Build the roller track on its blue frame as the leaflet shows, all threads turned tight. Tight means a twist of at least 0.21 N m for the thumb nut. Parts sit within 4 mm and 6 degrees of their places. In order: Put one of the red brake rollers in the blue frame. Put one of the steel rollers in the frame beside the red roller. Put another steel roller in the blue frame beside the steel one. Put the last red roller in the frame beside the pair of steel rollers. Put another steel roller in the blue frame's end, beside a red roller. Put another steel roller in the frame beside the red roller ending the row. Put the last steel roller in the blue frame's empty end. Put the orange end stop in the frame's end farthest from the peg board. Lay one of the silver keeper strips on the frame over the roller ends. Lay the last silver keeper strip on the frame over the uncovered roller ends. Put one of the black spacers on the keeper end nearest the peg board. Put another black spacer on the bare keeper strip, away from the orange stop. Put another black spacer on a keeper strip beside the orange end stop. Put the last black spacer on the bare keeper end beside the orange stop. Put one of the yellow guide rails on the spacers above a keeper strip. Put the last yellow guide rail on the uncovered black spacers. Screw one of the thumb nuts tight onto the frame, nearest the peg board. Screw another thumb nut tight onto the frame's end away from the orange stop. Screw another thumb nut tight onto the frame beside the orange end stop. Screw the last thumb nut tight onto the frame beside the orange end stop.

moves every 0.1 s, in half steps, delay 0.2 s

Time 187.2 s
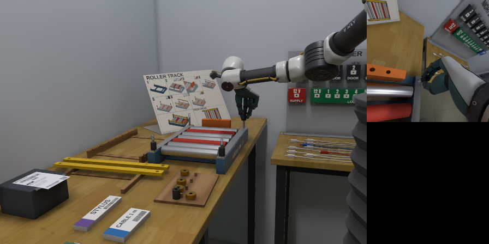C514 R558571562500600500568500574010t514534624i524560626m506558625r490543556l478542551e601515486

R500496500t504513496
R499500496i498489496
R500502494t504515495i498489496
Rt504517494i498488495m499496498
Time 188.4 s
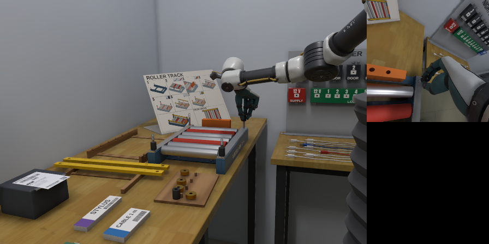C514 R558572562500600500568501574011t515533624i523560626m506558625r490543556l478542551e599516485

R502526496
R502512496
R500502497
hold
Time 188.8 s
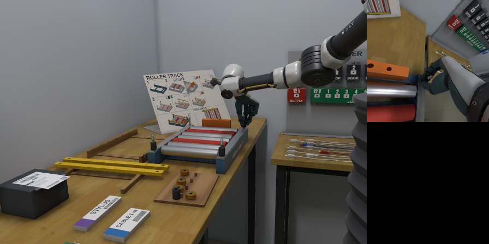C514 R558579562500600499568501574011t515533624i523560626m506558625r490543556l478542551e596519483

hold
Rt502511497i499491497
Rt501504499i500497499m500499500
Rt500499500i500501500m500501500
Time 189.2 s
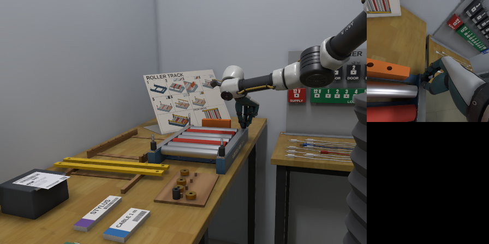C514 R558579562500600500568501574011t515533624i523560626m506558625r490543556l478542551e596519483

Rt500497500i499503500m500503500
Rt500495500i499505500m500505500
Rt501492500i500508499m500511500r500498503l500498504
Rt501495500i501506499m500508500r500499503l500499503
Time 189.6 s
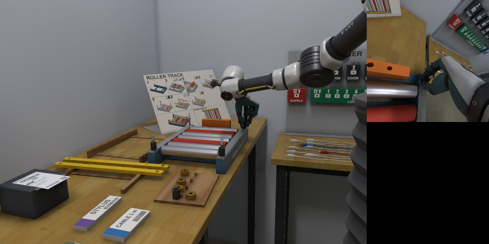C514 R558579562500600500568501574015t514531624i523562626m506559625r490543556l478542551e596519483

Ri501503500r500498506l501498506
R503492495r500499503
R505474496r500500502l500500503
R503450497r500500502l500500502
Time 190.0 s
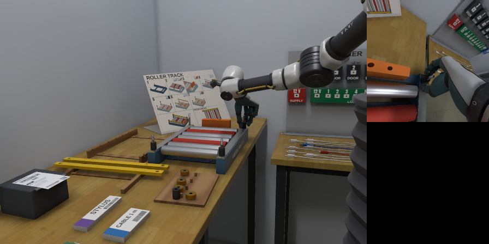C514 R558579562500600500568501574029t515525624i523569625m506569625r490541561l478539556e596519483

R499424496500498500500
R491412489500492500500r500500502
R470416473501474502500r500500502l501500501
R444434456500456500500
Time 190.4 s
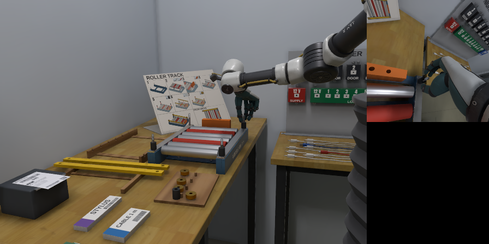C514 R558571562500600500567500574029t515525624i523569626m506569625r490541563l478539558e601515486

R423462440500440500500
R412484430500430500500r500499501
R410496424500426500500
R413498419498424501500
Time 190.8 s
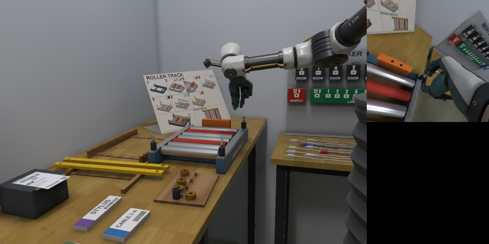C514 R548558555500600501545500589029t515525624i524569626m506569625r490541565l479539559e609506492

R418498415498424501500
R421496413500424500500
R424496410500424500500
R428496406498424501500
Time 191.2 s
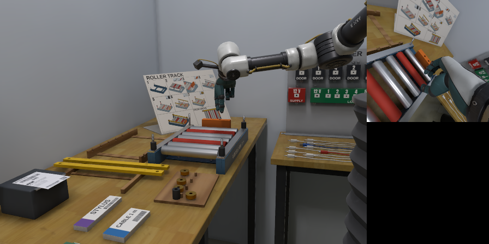C514 R530558539500600500493500600029t515525624i524569626m506569625r490540566l479539559e611508491

R433496402498426501500
R437498398500426503500
R442498394501426502500
R448496395500426500500
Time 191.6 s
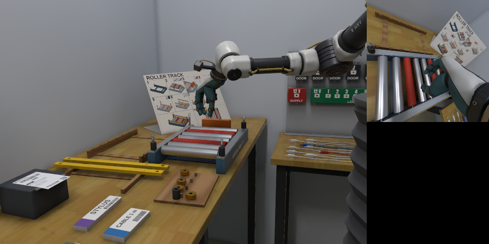C514 R514558518500600500438500578029t515525624i524569626m506569625r490540566l479539559e610516487

R452496394500428500500
R455498388498428501500
R462498388500430500500
R467496387500430500500
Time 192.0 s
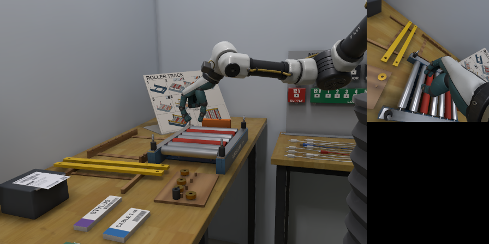C514 R504558499500600500410500543029t515525624i524569626m506569625r490540566l479539559e606523482

R470496387500432500500
R472498387500434500500
R477498386500436500500
R481496382500436500500
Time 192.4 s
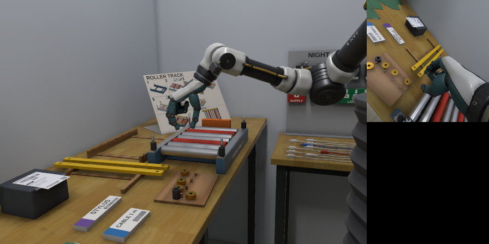C514 R496558474500600500401500490029t515525624i524569626m506569625r490540566l479539559e594534469

R484496382500436500500
R487502385500438500500
R490520401500448500500
R492542420500458500500
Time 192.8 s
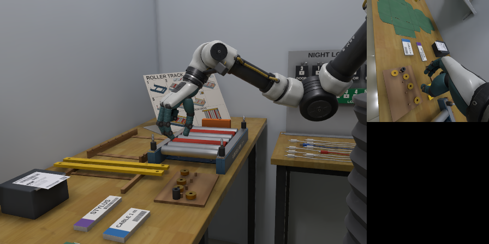C514 R492558453500600500412500452029t515525624i524569626m506569625r490540566l479539559e585539457

R496562449500474500500
R501570476498488501500
R502566493
R503552497
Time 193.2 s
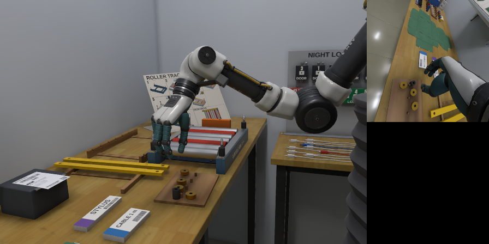C514 R490568436500600500431500427029t515525624i524569626m506569625r490540566l479539559e579544441

R502528499
hold
hold
hold
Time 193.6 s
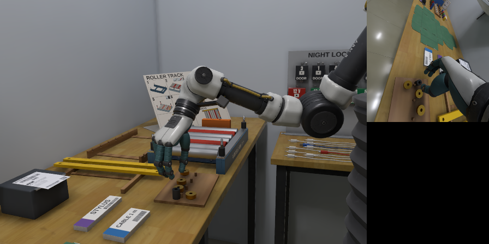C514 R490577436500600499432499427029t515525624i524569626m506569625r490540566l479539559e580545440

hold
hold
R503496500
hold
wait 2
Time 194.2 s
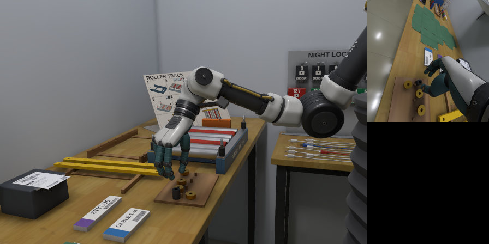C514 R490577436499600500432499427029t515525624i524569626m506569625r490540566l479539559e581545440

R500510500502500499500
R500526503
R501544502
R501550502
R502542499
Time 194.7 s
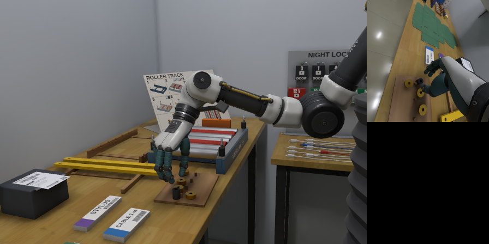C514 R490582437500600500432500427029t515525624i524569626m506569625r490540566l479539559e581545440

R502522499
R502508499
hold
hold
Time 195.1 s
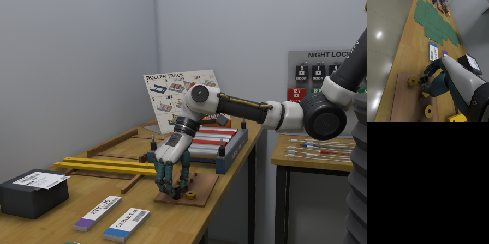C514 R490589437500600500432500427029t515525624i524569626m506569625r490540566l479539559e581546439

hold
Rt500511500i500488500m500489500
hold
Rt500501500i500498499m500499500
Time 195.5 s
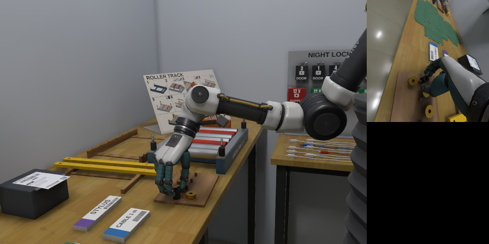C514 R490589437500600500432500427029t515525624i524569626m506569625r490540566l479539559e581546438

Rt501507498i499496498m500498499r500500499l500500499
Rt502516495i499493497m500495497r500500497l500500497
Rt502521493i498489497m500490496l501500497
Rt501512496i499492498m500494498r500500497
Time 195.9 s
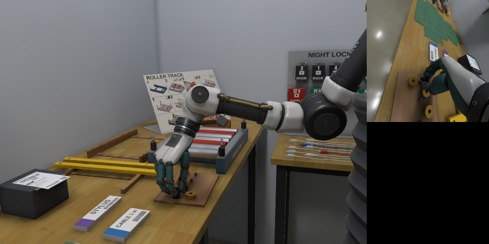C514 R490589437500600500432500427014t515533624i524561625m506561625r490540565l479539559e581546438

Rr500500497l501501498
R500484497t500512496i499491497l501500498
R500466497m500494497r500500497l500500498
R502446499t501513496l500500498
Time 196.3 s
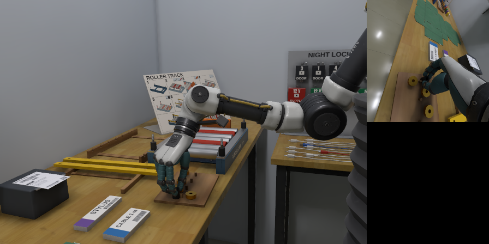C514 R490588437500600500432500427011t516534624i524560625m506560625r490540561l479540555e581546439

R502428499t501514495r500501497l500500498
R502416499i498492497l500501498
R500410497m499493497r500501498
R499416508t502515495i498491497r500501498l500501499
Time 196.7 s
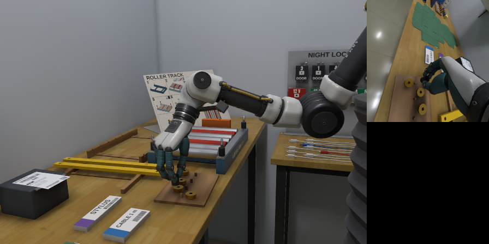C514 R490575437500600500432500427011t515535624i524560625m506560624r490540558l479540553e580544441

R495420528500498500500l500501499
R488440554500494500500t502516495r500501499
R480466582500492500500r499502499l500501499
R478490597499492498500t501516494i498490497m500493497
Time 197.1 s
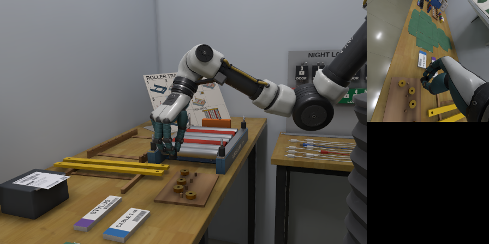C514 R489560442499600501433500426010t515535624i524560625m505560624r490541556l478541551e576539449

R474496603500492500500t501517493m500492496
R477496593500494500500i498489496
R482496575501494502500m500492497
R489496552
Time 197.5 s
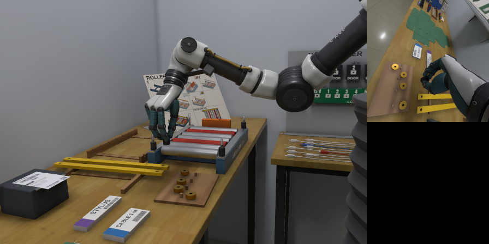C514 R483559463500600500437500422010t515535623i524560625m505560624r490543556l478542551e569528459

R497496521
hold
hold
hold
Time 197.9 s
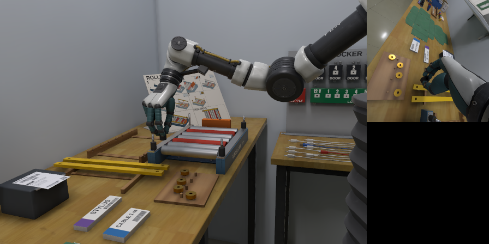C514 R482559470500600500439500421010t515535623i524559625m506560625r490543556l478542551e567524461

hold
B503495496
B507486490
B512474482
B517464475
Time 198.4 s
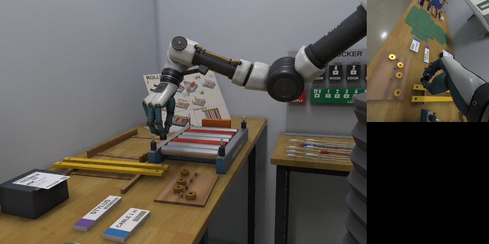C514 R482559470500600500438500421010t515535623i524559625m506560625r490543556l478542551e567525462

B522455468
B525447462
B526443459
B528439457
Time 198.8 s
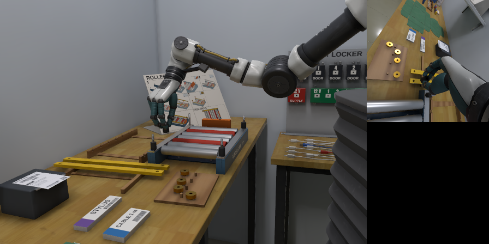C514 R483559493500600501433500426010t515535623i524559625m506560625r490543556l478542551e567524479

B529437455
Rt502517494i497489496 B528438456
B527441458
B526445460
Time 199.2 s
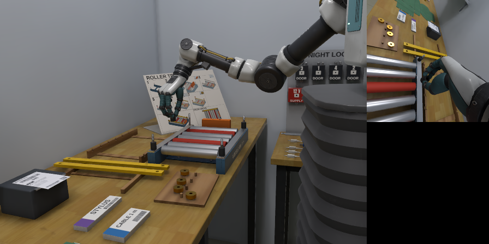C514 R490559540500600500423500436010t515535623i524559625m506560625r490543556l478542551e572524517

B522452465
B518461472
B514470479
B510480485
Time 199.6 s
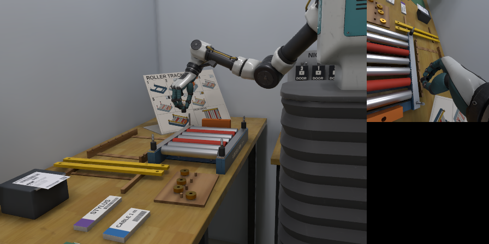C514 R500560575500600500417500445010t515535623i524559625m505560625r490543556l478542551e579525542

B505490493
hold
hold
hold
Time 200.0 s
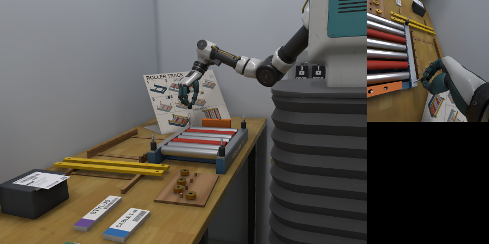C514 R505559587500600500415500448010t515535623i524559625m505560625r490543556l478542551e582525548

hold
hold
hold
hold
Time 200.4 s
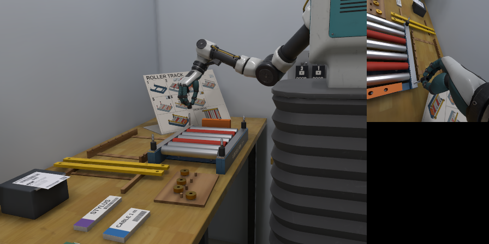C514 R505559585500600501415500447010t515535623i524559625m505560625r490543556l478542551e581525548

hold
hold
hold
R499512493
